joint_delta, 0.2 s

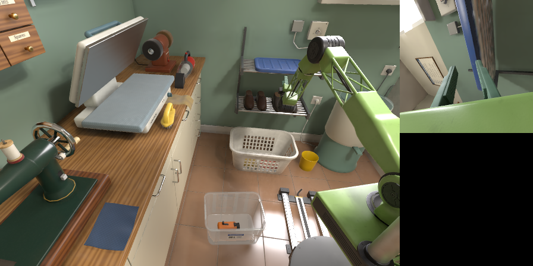R joints 2 64 98 15 -98 -95, 1093 -100 860, 85 -29 44, 42 -14 -90, 40. Torso joints 530. Base. Camera -244 749 1473, 79 -13 -61, -16 -99 0

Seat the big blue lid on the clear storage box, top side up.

R501502493499505499500 B500500500
